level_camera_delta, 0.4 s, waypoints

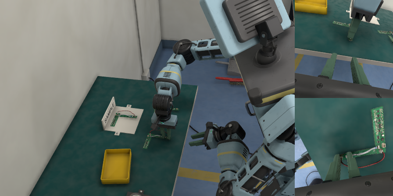R -16 1265 1165, 4 100 -3, -95 5 31, 16. L 105 1246 1109, -83 49 27, 31 0 95, 34. Base. Camera 1289, -6 66 75, 100 8 0

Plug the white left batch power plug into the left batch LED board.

R502508501500500500499 L500500500 B500500500
